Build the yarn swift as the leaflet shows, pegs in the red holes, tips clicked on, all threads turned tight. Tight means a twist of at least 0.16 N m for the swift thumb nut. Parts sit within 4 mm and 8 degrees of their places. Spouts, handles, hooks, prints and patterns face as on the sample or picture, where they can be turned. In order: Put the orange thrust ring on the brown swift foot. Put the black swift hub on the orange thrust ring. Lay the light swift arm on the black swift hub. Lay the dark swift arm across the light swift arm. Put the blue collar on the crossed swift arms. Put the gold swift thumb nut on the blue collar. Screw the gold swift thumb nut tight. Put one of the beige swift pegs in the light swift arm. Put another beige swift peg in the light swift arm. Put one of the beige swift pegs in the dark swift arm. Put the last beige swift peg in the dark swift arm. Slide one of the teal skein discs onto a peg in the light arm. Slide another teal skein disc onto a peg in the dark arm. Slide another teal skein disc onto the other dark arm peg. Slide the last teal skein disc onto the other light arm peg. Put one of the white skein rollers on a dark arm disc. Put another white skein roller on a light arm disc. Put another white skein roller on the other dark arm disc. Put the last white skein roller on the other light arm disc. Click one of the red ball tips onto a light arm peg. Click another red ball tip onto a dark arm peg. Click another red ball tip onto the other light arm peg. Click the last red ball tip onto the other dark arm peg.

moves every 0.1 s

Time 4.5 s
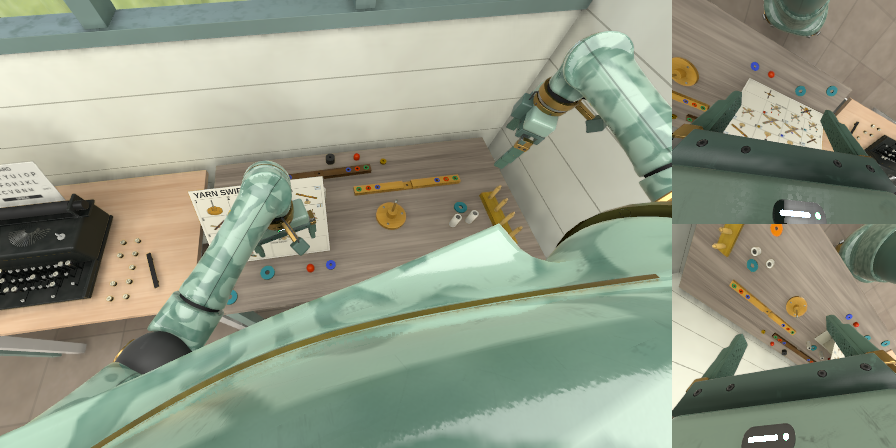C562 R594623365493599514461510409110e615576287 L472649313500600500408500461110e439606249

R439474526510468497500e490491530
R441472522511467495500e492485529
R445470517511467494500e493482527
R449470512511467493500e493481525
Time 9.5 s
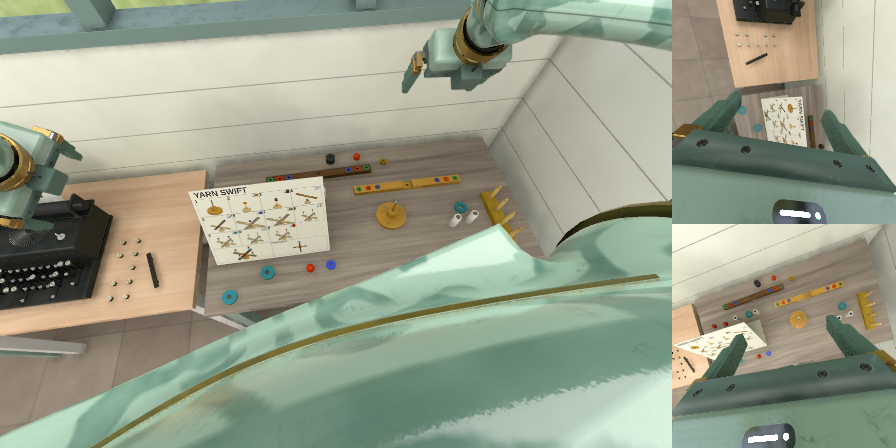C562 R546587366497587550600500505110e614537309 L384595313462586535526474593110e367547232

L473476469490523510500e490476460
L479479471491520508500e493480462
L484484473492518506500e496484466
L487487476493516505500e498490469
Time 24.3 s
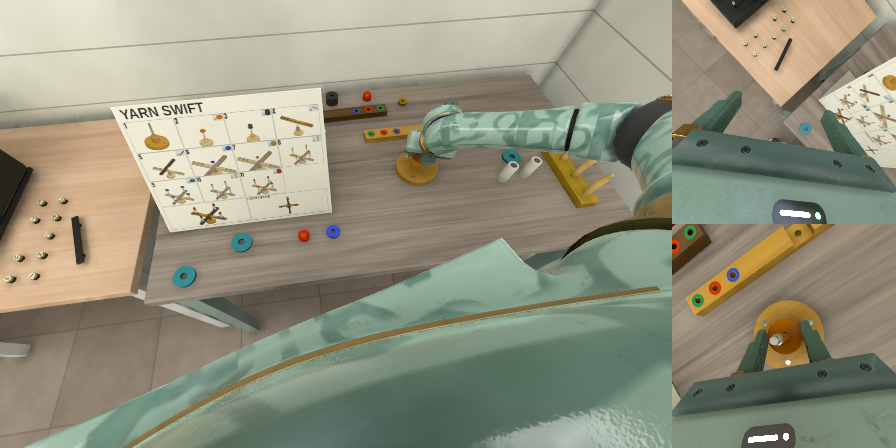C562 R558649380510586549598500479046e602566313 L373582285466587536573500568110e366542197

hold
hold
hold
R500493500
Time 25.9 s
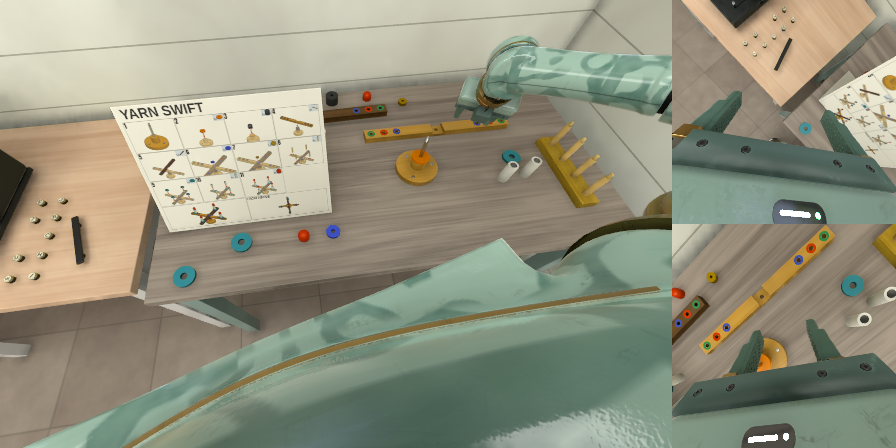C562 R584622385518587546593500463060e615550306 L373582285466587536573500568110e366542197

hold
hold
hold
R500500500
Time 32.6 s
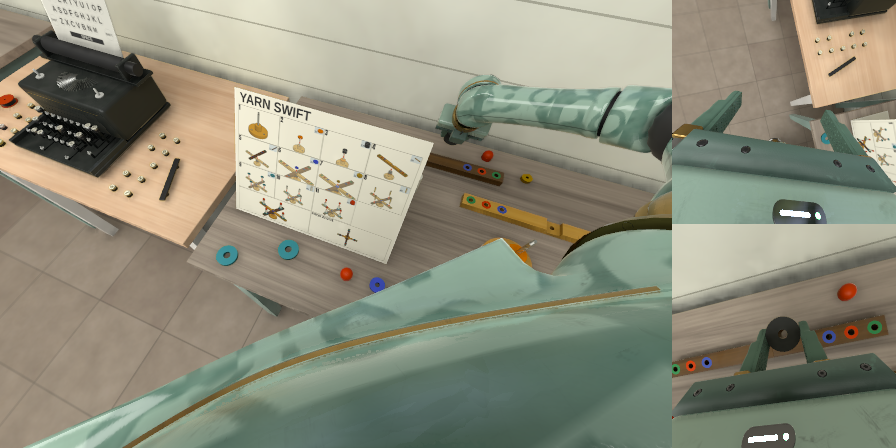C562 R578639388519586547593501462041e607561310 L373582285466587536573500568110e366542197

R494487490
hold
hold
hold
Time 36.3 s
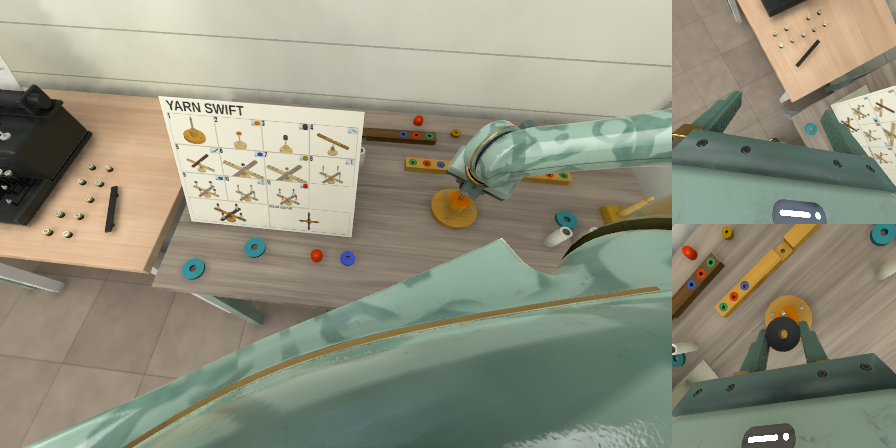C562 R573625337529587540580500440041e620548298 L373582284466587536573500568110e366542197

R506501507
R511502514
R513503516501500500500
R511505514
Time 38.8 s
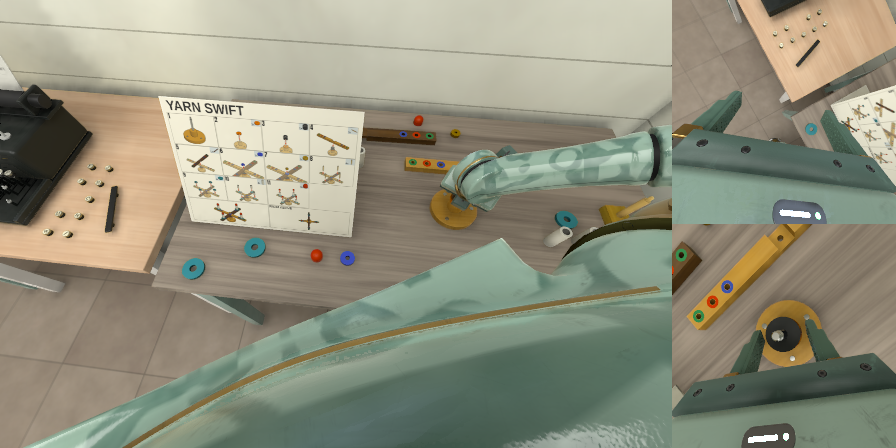C562 R578646344530586540580500440058e617557300 L373582284466587536573500568110e366542197

R500487500
R500473500
R501461500500501500500
R502457502499503500496
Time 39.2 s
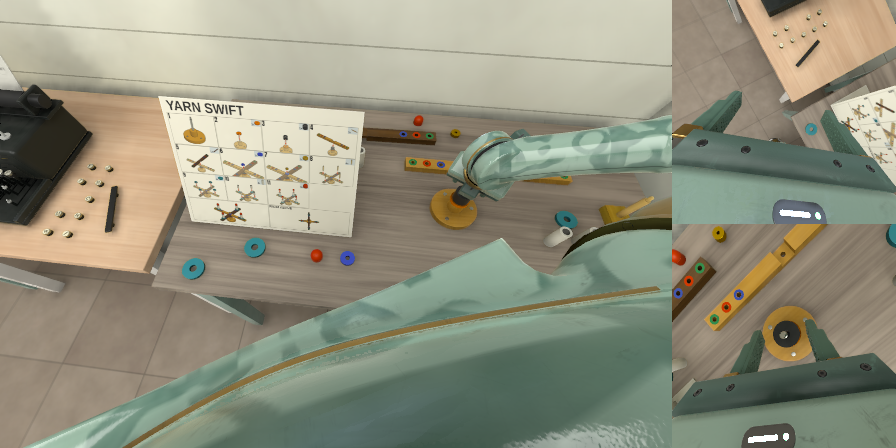C562 R578633344530586540580500440056e620551298 L373582285466587536573500568110e366542197

R507476510498509501500
R511497518497516503500
R514510522496519503500
R513512522497519503500
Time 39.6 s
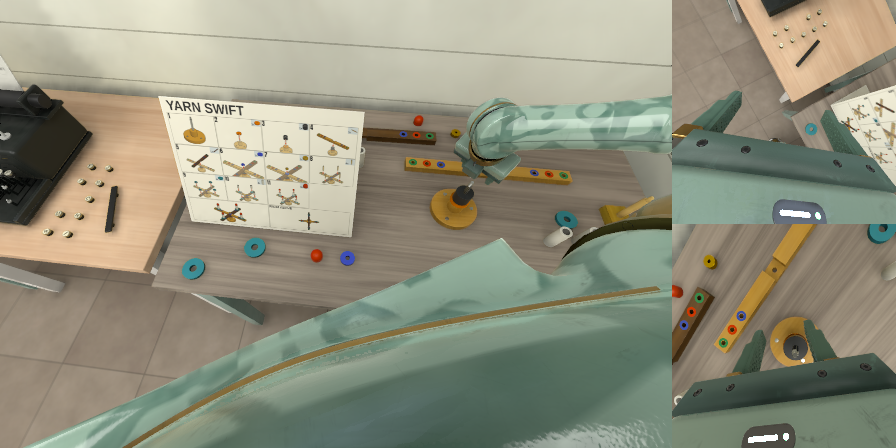C562 R583632352535589529564500423054e619550300 L373582284466587536573500568110e366542197

R513513521498519504500
R512513520498519504500e490506512
R512513520498518504500e489508512
R511513521498518505500
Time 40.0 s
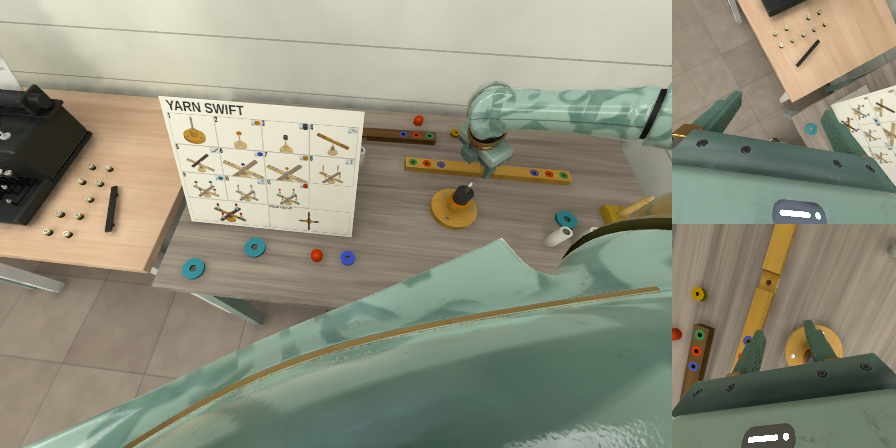C562 R588638361535592516540500408054e614554305 L373582284466587536573500568110e366542197

R511514520498519505500
R512513520499519504500
R511514520500518504500
R511514520500518505500
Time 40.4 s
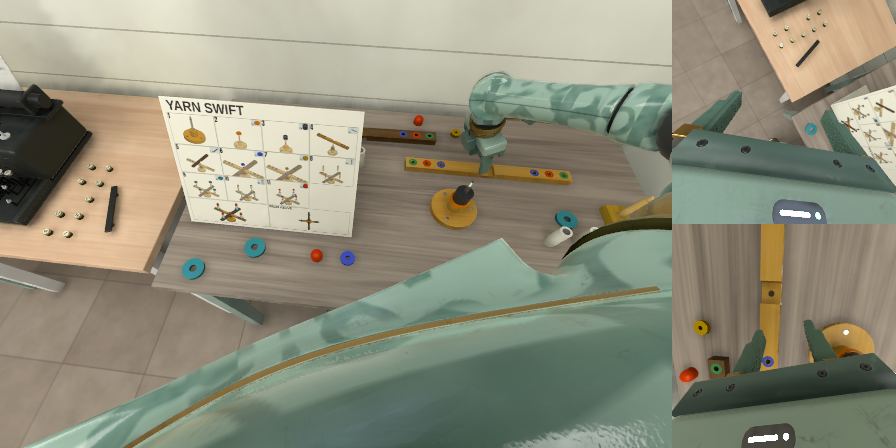C562 R593644369531595504513500401054e608560309 L373582284466587536573500568110e366542197

R510514519500518505500
R509515518500517504500
R507516513501513503500
R504515507501508501500
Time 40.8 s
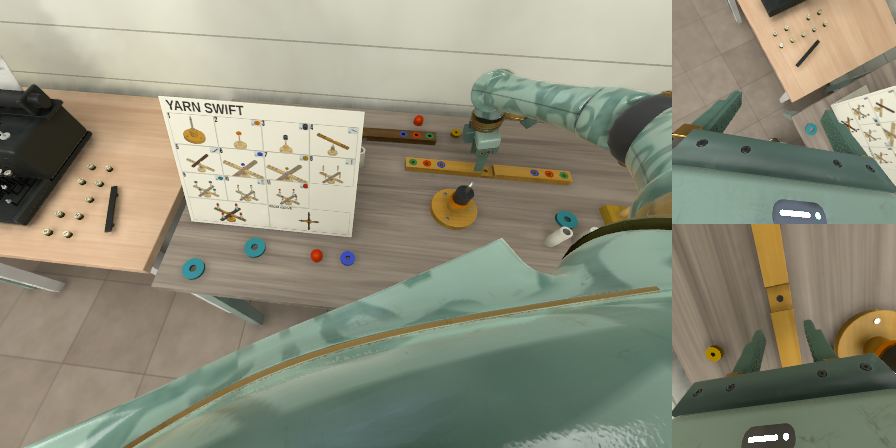C562 R596651376526597497490500400054e600565314 L373582284466587536573500568110e366542197

R502509503501504500500
hold
hold
hold
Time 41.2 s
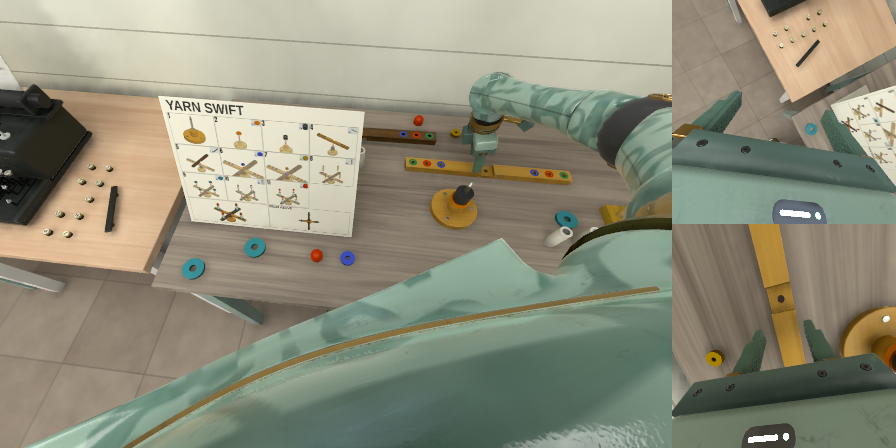C562 R596652376526597497488500401054e598567315 L373582284466587536573500568110e366542197

R501505498
R501511497
R500515498
R500515500500500501500
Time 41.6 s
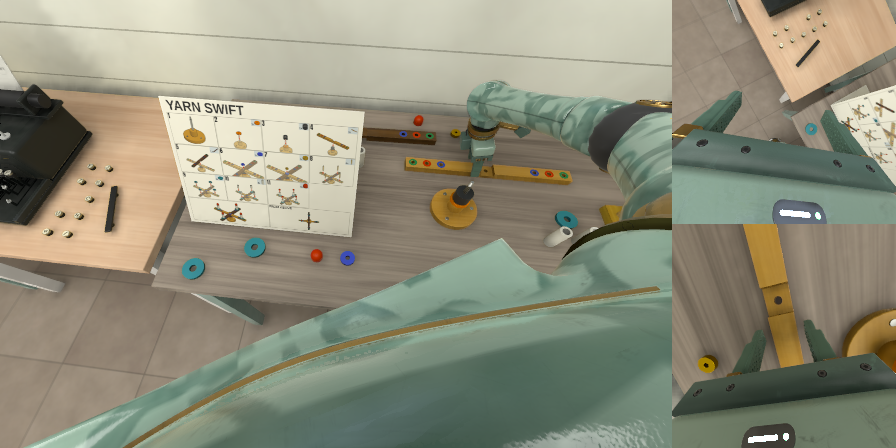C562 R597657376526597497488500401054e597569315 L373582284466587536573500568110e366542197

R500513500
R500510500
R500506499
hold
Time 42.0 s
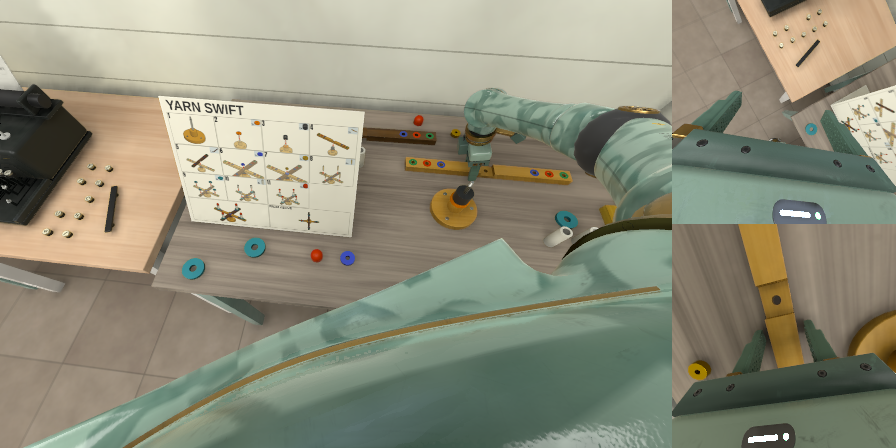C562 R597661376525597497488500401054e594572315 L373582284466587536573500568110e366542197

hold
R500499500500500500460
R500499500500500500460
R500499500500500500460
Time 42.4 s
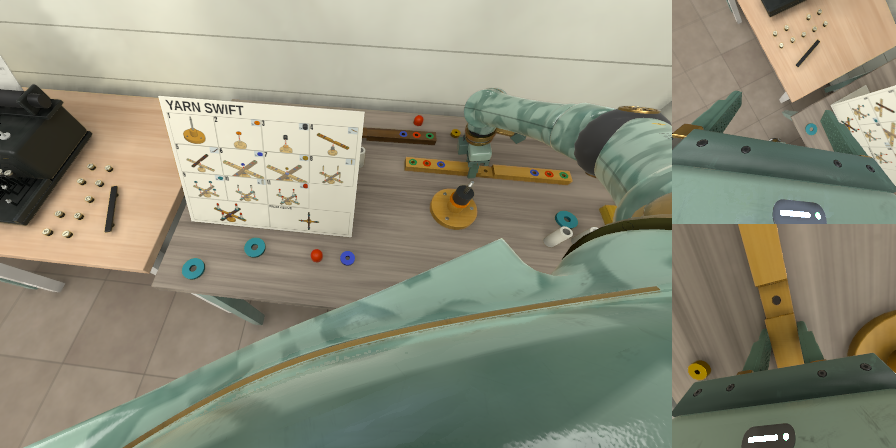C562 R597661376525597497488500401035e594572315 L373582284466587536573500568110e366542197

R500500500500500500490
R500500500500500500490
R500500500500500500490
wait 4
R496490498500499500500
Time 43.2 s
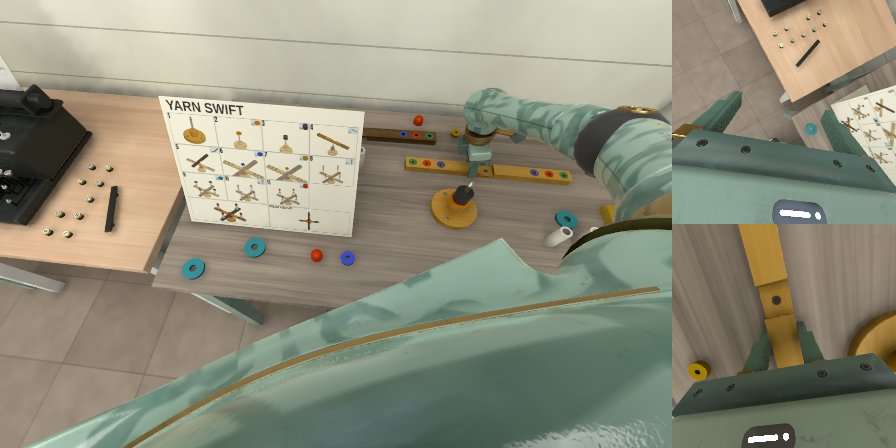C562 R596661376525597497488500401035e594572315 L373582284466587536573500568110e366542197

R492479494500498500500
R485471487500497500500
R477467481500496500500
R472466478499495500500
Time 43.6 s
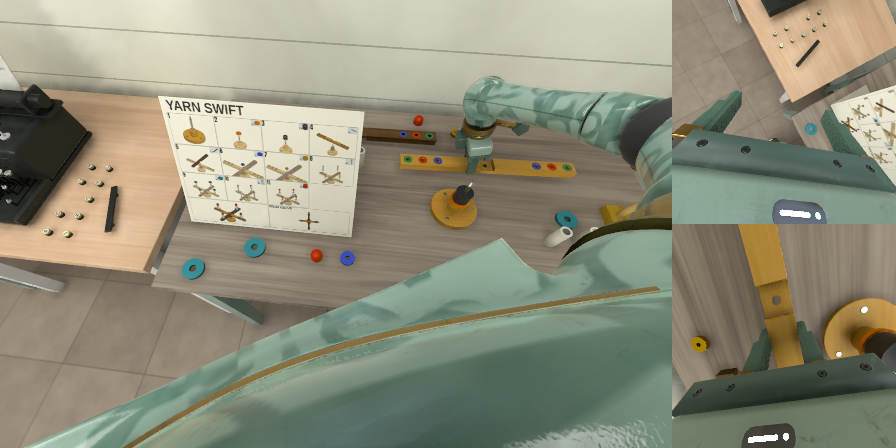C562 R590651371526597499493501400035e603565312 L373582284466587536573500568110e366542197

R470467477499495500500
R469467477499495500500
R469467477499495500500
R470468477499495500500
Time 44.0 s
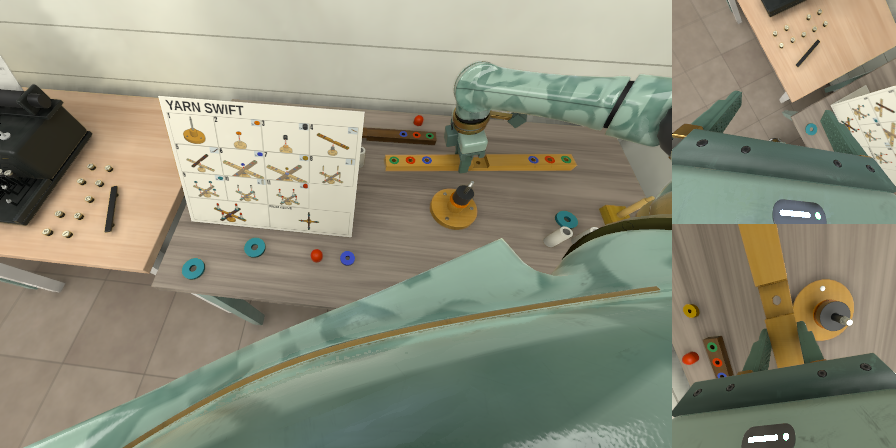C562 R575635360526597501501500400035e608558310 L373582284466587536573500568110e366542197

R472471478500496500500
R478476482500497500500
R483481487499497500500
R490489493
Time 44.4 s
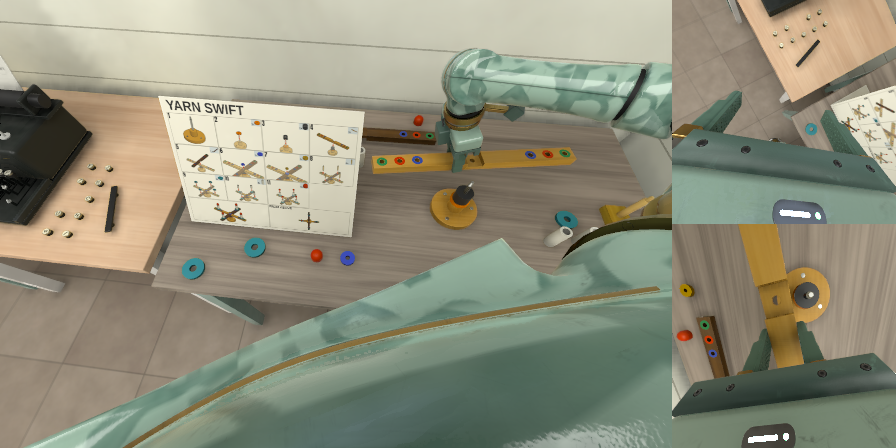C562 R566626354525597502506500400035e609555310 L373582284466587536573500568110e366542197

hold
hold
hold
R501500490
R502501480
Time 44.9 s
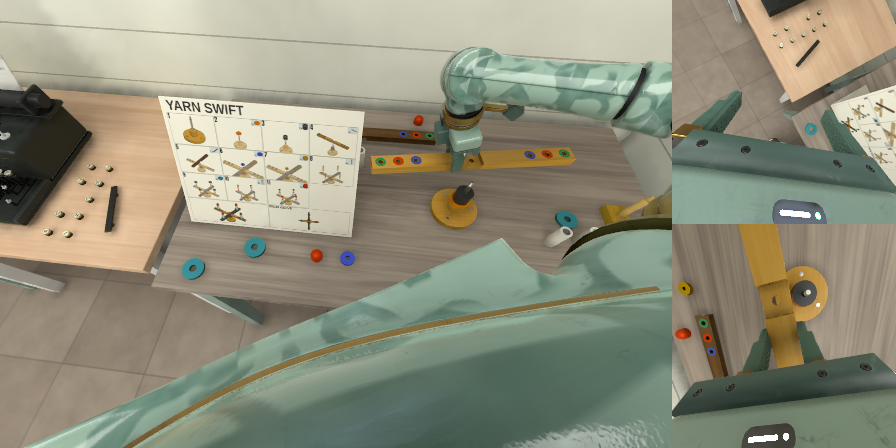C562 R566626353525597501506500400035e609555310 L373582284466587536573500568110e366542197

R503502475500500501500
R502502477
R502505484
R501508493500500500500
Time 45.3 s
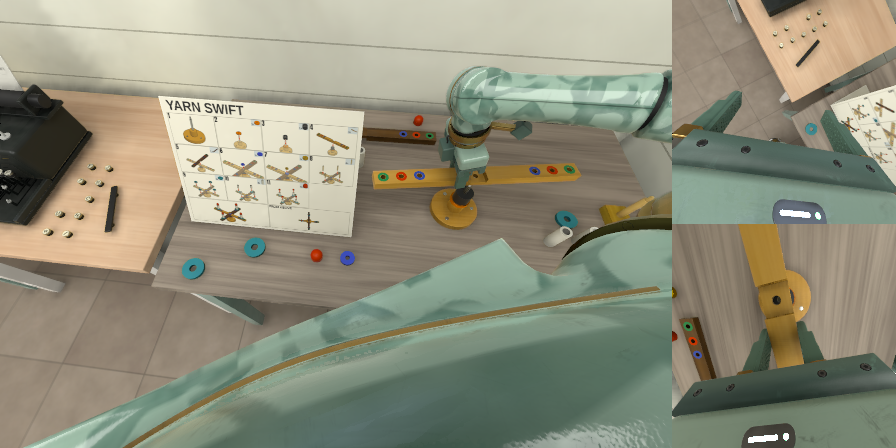C562 R567628343524597502506500400035e613553306 L373582284466587536573500568110e366542197

R500509498
R500508500
R500508500
R500509499
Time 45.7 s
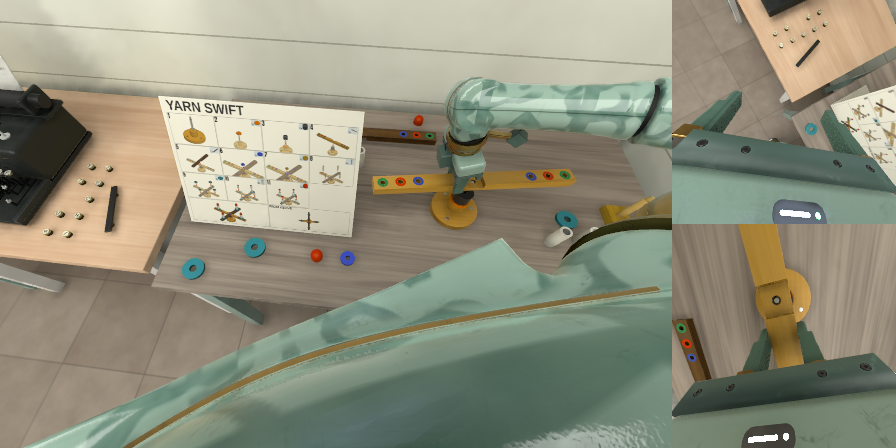C562 R567632343524597501506500400035e613555306 L373582284466587536573500568110e366542197

R500511499e497503502
R501513500e496503503
R500514500
R500514500
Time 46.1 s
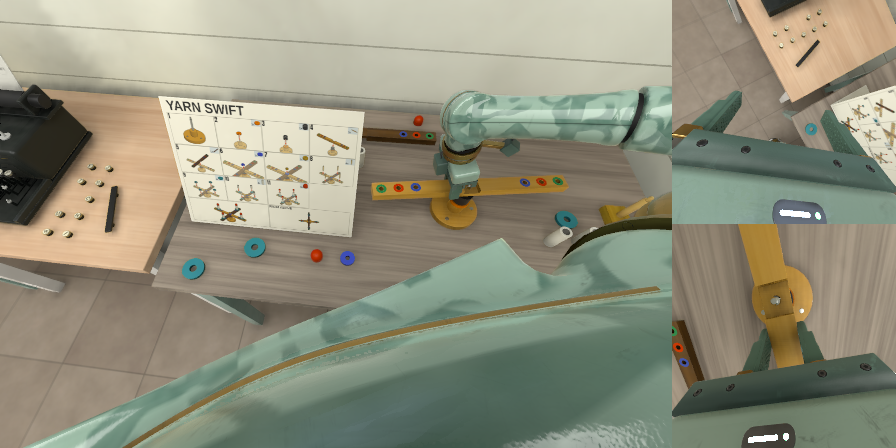C562 R567638343524597501506500400035e611557307 L373582284466587536573500568110e366542197

R500508500
hold
R500500499
hold
R500501499500500501517
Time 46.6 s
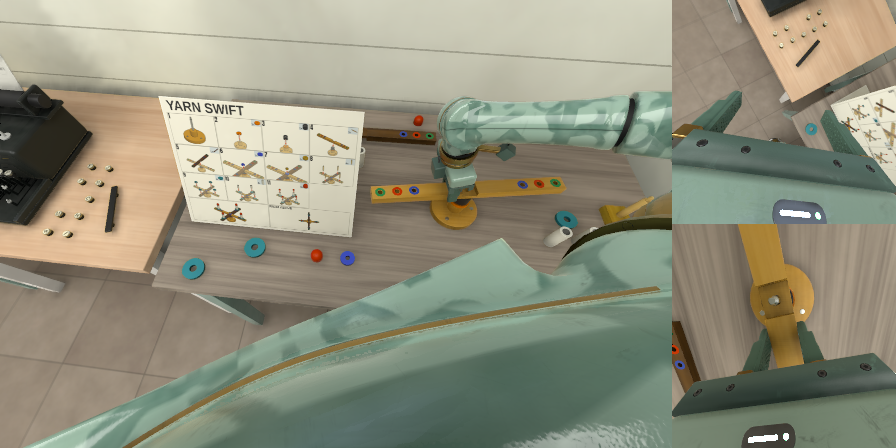C562 R567640343525597502506500400035e611558307 L373582284466587536573500568110e366542197

hold
hold
hold
R501497500
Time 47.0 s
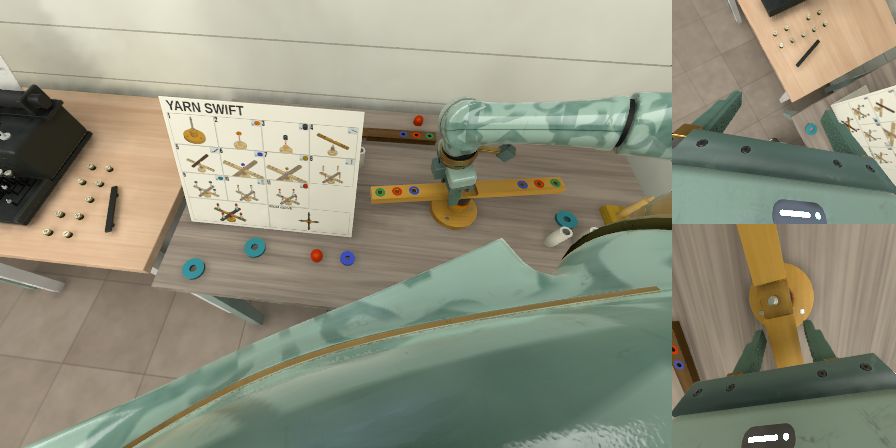C562 R567640343524597502506500400052e611558307 L373582284466587536573500568110e366542197

R500488500
R500476500
R504467502500504500500
R510463505500508499500
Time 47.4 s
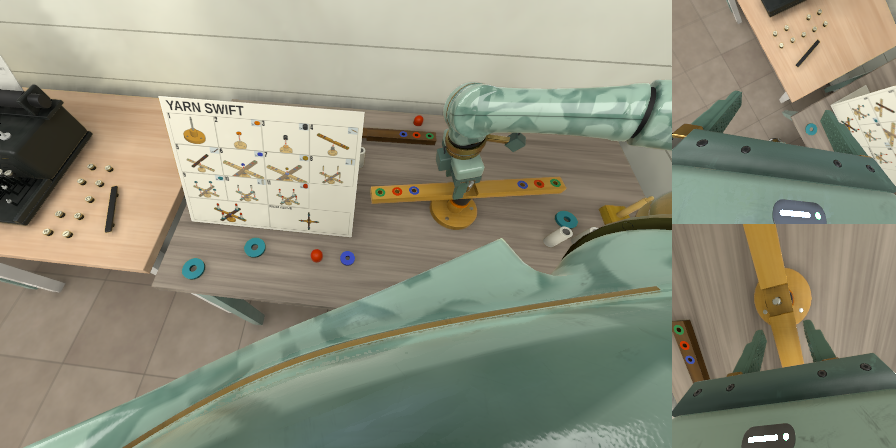C562 R568631343524597502504501400052e613554306 L373582284466587536573500568110e366542197

R520470512499513499500
R529480518499516500500
R535489522500517500500
R536493523500518499500
